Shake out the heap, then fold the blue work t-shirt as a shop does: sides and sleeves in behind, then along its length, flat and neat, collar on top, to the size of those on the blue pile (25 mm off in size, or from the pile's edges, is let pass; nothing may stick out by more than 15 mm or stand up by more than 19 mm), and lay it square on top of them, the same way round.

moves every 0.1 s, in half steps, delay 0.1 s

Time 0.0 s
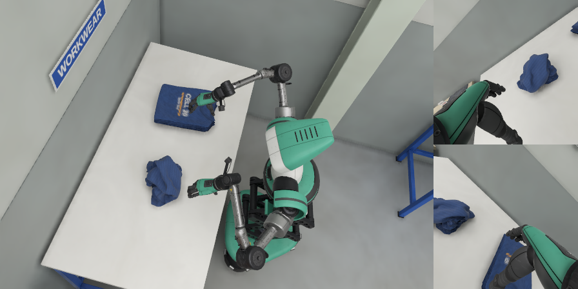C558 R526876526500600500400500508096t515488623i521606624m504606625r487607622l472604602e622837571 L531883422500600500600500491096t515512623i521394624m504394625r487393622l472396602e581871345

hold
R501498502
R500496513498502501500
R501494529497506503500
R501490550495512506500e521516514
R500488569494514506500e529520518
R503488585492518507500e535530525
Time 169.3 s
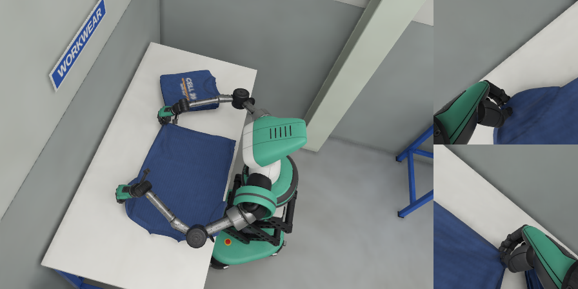C558 R476942552498600500403498523000t515543622i524554625m505555625r488549622l472551610e582899574 L437938435498600501597502477000t519457622i526444626m505444625r488451622l472449609e528908377

R522466495501500504500t504525488i495483493 L534448494501500504500
R525468492502500506500 L537450493501500504500
R527468494502500506500 L543456491501502504500
R527472494502500506500i501481492 L545458490502502506500
R529476493502500506500m500490496r500499500 L547462490502500506500
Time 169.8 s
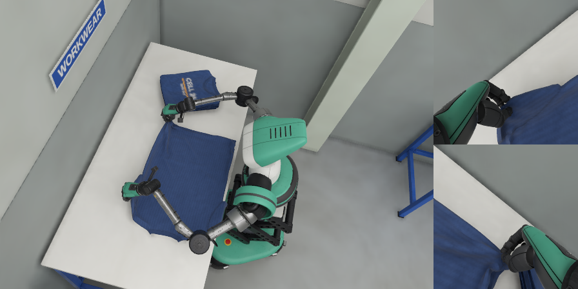C558 R482934551493600502403493523000t512543622i518555626m504555625r488549622l472550610e587897577 L446926433494600502597506477000t519457622i526444626m505444625r488451622l472449609e531906369

R531480492500500506500 L551468488502500506500
R533482492500500506500 L553472488502500506500e527486458
R534486494502500506500t508527488l500499500 L555480487500500506500
R525490494502500506500t508527487 L539486492
R511496496501500502500 L518496497501502502500
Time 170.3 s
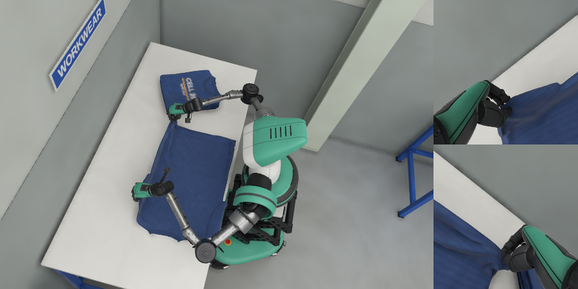C558 R489930549488599503404487523000t511543623i517555626m503555626r488548622l472550610e594895580 L459919430487599503596513477000t519457622i526444626m505445625r488451622l472449609e537904359

hold
hold
hold
hold
hold
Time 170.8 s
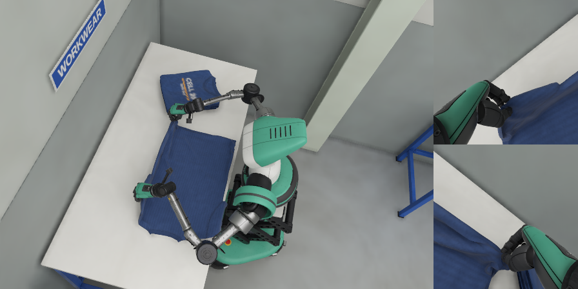C558 R490930549487599503404487523000t511543623i517555626m503555626r488548622l472549610e596894581 L460919430487599504596513476000t519457622i526444626m505445625r488451622l472449609e539904357

R503498501
hold
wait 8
R518498497501500504500 L523494493501500504500
R534496494502500508500 L545492488502500506500
R542496493503500510500 L560494485500500508500
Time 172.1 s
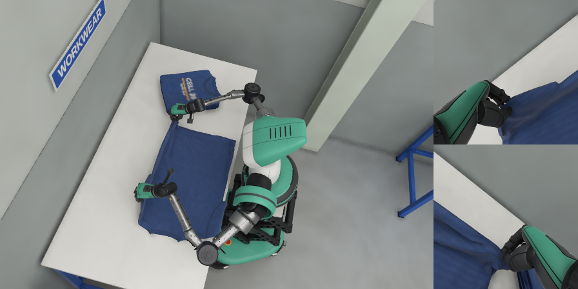C558 R492929548486599503404486523000t511543623i517555626m503555626r488548622l472549610e597894581 L462918429486599504596515477000t519457622i526444626m505445625r488451622l472449609e539904356

R540498494502500508500 L561500487501500510500
R537506493502500508500 L557508487503500510500
R535510491500500508500 L555514487502500508500
R536512493501500510500 L555520487502502508500
R534514494503500510500 L553524490500502508500
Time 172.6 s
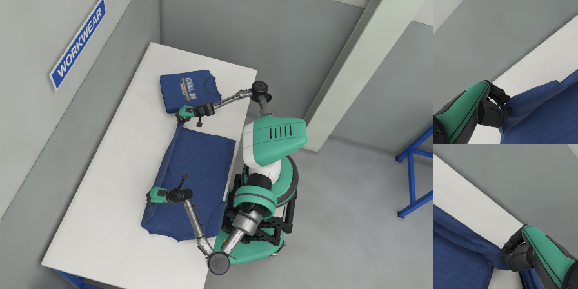C558 R501930546478597505405478523000t511543623i517555626m503555626r488548622l472549610e607892584 L476920425478597506595523478000t519457622i526444626m505445625r488451622l472449609e551899345

R534518494503500510500 L551528490503502510500
R529522493503500510500 L548532492503500510500
R526524496503500510500 L541534491502500508500
R520522498502500508500 L534532494502502506500
R512512498502500506500 L520522496501502504500
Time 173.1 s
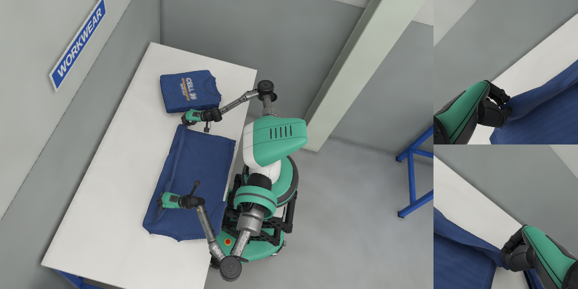C558 R508935545470595507408469522000t511543623i517555626m503555626r488548622l472549610e616890585 L487928423470595508592531478000t519456622i526443626m505445625r488451622l472449609e562887337

hold
hold
L500500500
R500500500
hold
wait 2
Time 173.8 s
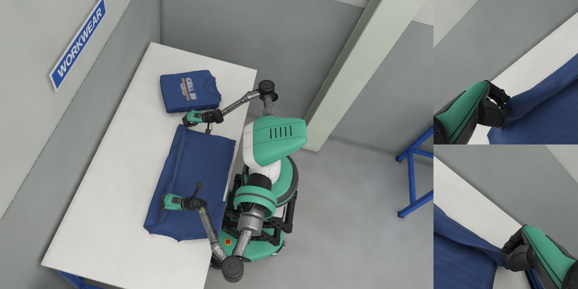C558 R509936545468594508408467522000t511543623i517555626m503555626r488548622l472549610e618889585 L488930422468595508592533478000t519456622i526443626m505445625r488451622l472449609e564884336

hold
R504506501501500502500 L502510499501500504500
R508514500502500506500 L504520499502500506500
R512520498500500508500 L506528498502500508500
R511518496500500508500 L506526498502500508500
R512518498502500508500 L506528498502500508500
R510518497502500508500 L504528499502500508500
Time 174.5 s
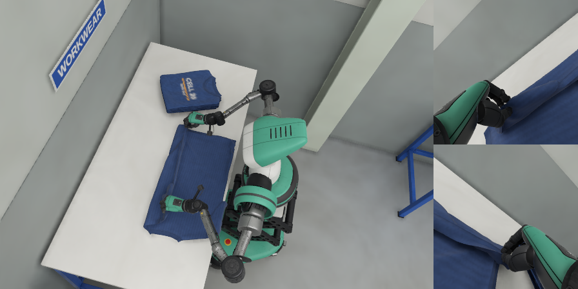C558 R511939545464593508410463522000t511543623i517555626m503555626r488548622l472549610e620889585 L489934422464593509590537479000t519456622i526443626m505445625r488451622l472449609e565884335

R510520499502500508500 L504528499502500508500
R510518497502500506500 L504526499502500506500
R508512498501500504500 L504516501
hold
L500500500
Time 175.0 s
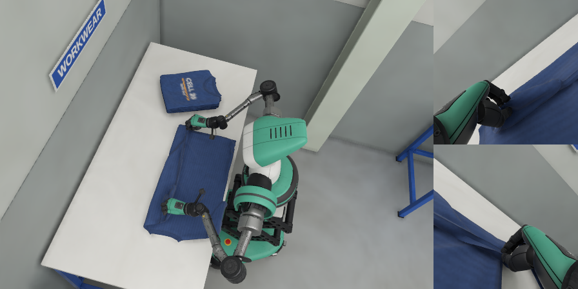C558 R513943544459591510412458521000t511543623i517555626m503555626r488548622l472549610e621889584 L490941422459591510588542479000t519456622i526443626m505445625r488451622l472449609e565885335

hold
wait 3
R498496501 L492492502
L485486505
R496496501 L480484504
R496496501 L482488503
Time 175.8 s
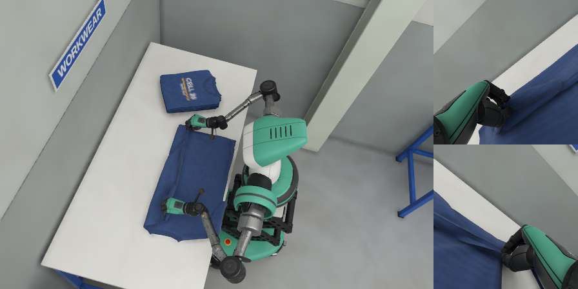C558 R513943544459591510412458521000t511543623i517555626m503555626r488548622l472549610e621889584 L488940422459591510588542479000t519456622i526443626m505445625r488451622l472449609e565886336

R496498501 L484494503501500502500
R498502501 L488502502
R500504500 L490510501
R500504500 L494514502
R498504501 L494516502
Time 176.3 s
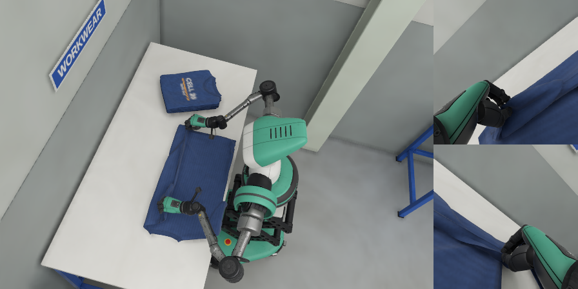C558 R512943544459591510412458521000t511543623i517555626m503555626r488548622l472549610e621890584 L484939423459590511588543479000t519456622i526443626m505445625r488451622l472449609e564889336

R498504501 L494514502
hold
hold
L500500500
hold
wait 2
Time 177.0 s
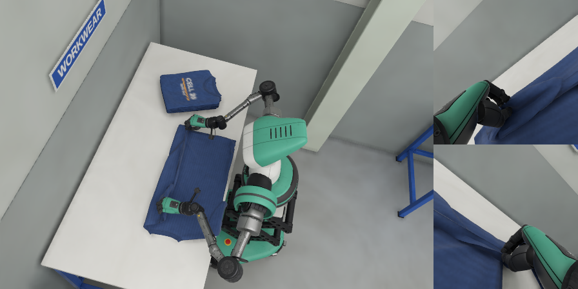C558 R512944544459591510412458521000t511543623i517555626m503555626r488548622l472549610e621890584 L483942423459590511588543479000t519456622i526443626m505445625r488451622l472449609e563892337

R504500499 L511498496
R506500498 L522498495
R508498500 L530498495
R508498500 L530500495
R508498500 L527500494
R508500498 L525500494
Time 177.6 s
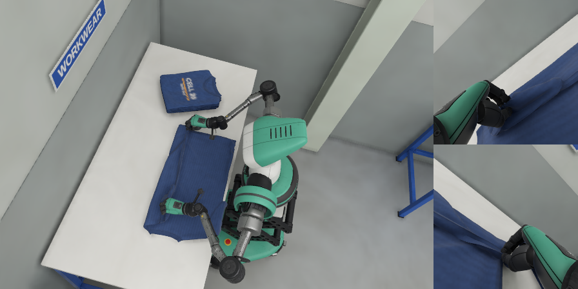C558 R513944544459591510412458521000t511543623i517555626m503555626r488548622l472549610e622889584 L488942422458590510588543479000t519456622i526443626m505445625r488451622l472449609e565888336

L518500497
hold
hold
hold
R500498500
Rt507526487 Li493519492
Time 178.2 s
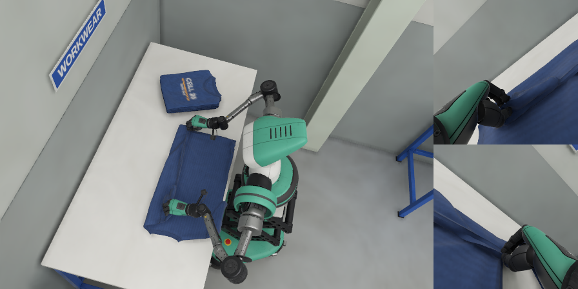C558 R514944544459591510412458521000t511543623i517555626m503555626r488548622l472549610e622889584 L492942421459590510588543479000t519456622i526443626m505445625r488451622l472449609e566884335

R500498500499500498500t506514493i503490495m501498497r499508501l498506501 L500498500499500496500t499488494i494511495m500500498r499493501l499493501
R502498499498500494500t504490501i503509500m501511499r499522501l498519502 L502498499498500494500t498511501i498493499m499488500r499483501l498482502
R502498499498500492500t503472502i503519500m501523500r499530500l500527500 L502498499498500492500t499528503i501477500m500483501r500473500l500474500
R502498499498500492500t503469502i502523499m501522500r501522499l502525498 L502498499498500492500t499531502i500479499m500479500r501479500
R504498499498500492500t501479500i501517499m500514500 L502498499498500492500t499522501i499485499m500486500r501489499
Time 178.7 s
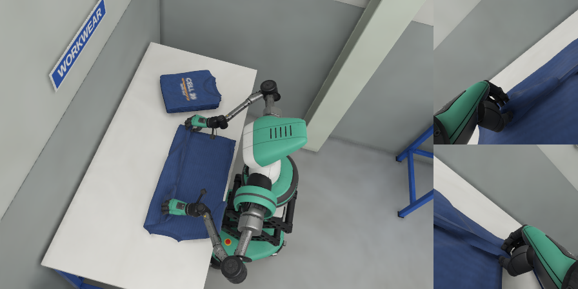C558 R514943543462592509410461521027t514527624i520568626m504571625r487572623l470571611e622889584 L492942421462592509590539479028t515472624i522429626m504431625r487429622l471428611e566884335

R504496499498500492500t500493500r501505499 L503498497498500492500t500508500r500494499l501493499
R506496498500500492500i500502500l501502500 L503498497498500492500i500499500
R504496499500500492500 L504496499498500492500l501497500
R506498498498500492500 L504498499498500492500
R504498499498500492500 L504498499500500492500
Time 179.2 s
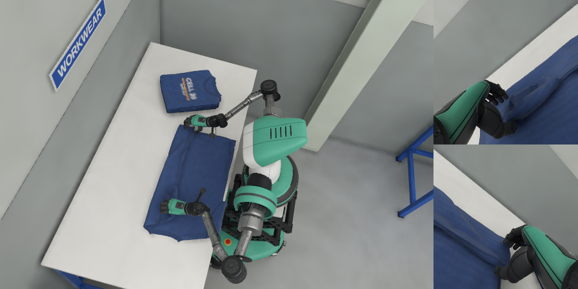C558 R516943543468595508408468522050t515514625i521579625m504579625r488580622l472582609e621888585 L493941421468595508592532478051t515486624i521421625m504421625r487420621l472418609e566883335

R506498498498500492500 L506498498500500492500
R504496499498500492500 L506496498498500492500
R506496500498500492500 L506498498498500492500
R506496500500500492500 L506496498498500492500
R508486498498500488500 L506486498496500489500
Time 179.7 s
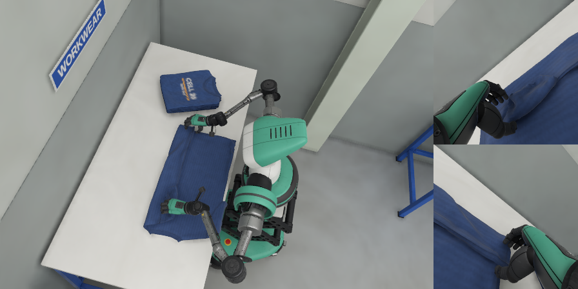C558 R517943543475597506406474522050t515514625i521579625m504579625r488580622l473581609e621888585 L495941420475597507594526478051t515486624i521421625m504421625r487420621l473418609e566883335

R510474497495500483500 L510474497495500485500
R510466497494500481500 L511468496496500480500
R511464496496500480500 L511464496494500481500
R505452496498500486500 L502452499496500487500
R500440500498500492500 L492442500497500490500
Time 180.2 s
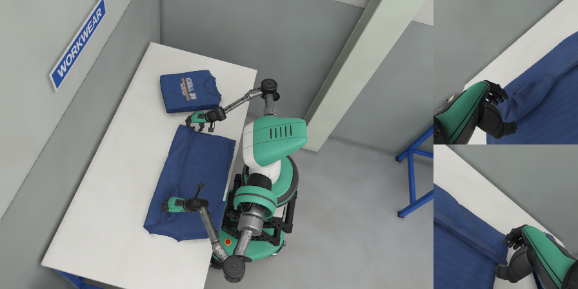C558 R520936542489599503403489523050t515514625i521579625m504579625r488580622l473581609e620887585 L498934420489599503597512477051t515486624i521421625m504421625r487420621l473418609e565882335

R496434501498500494500 L485434500498498494500
R494432500498500494500 L484434503498498494500
R494432500498500494500e477490501 L484434503
R494436502499500496500 L486438502499500496500e469522516
R496458501 L492458500
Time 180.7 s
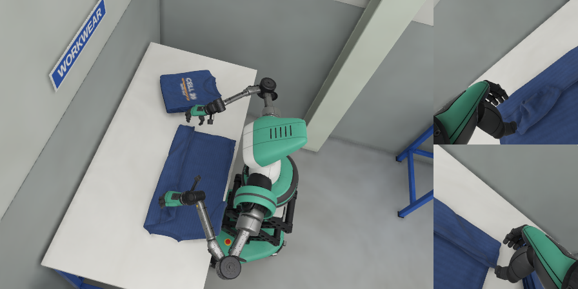C558 R519920542494600501403493523050t515514625i521579625m504579625r488580622l473581609e616885585 L495918421494600502597507477051t515486624i521421625m504421625r487420621l473418609e560888338

R500482500499500498500
hold
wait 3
R500500500
R498500501
hold
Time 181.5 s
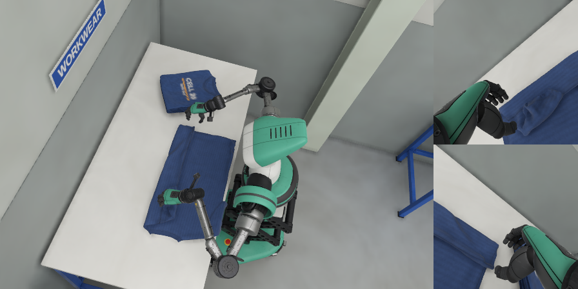C558 R519916542495600501403495523050t515514625i521579625m504579625r488580622l473581609e615884585 L494914421494600501597506476051t515486624i521421625m504421625r487420621l473418609e558889339

hold
hold
L490526516499500498500t500495500i500505500m500505500r500505500l500504500
L481552533501500496500
L476568543500500494500t500499500i500501500m500499500l500504500
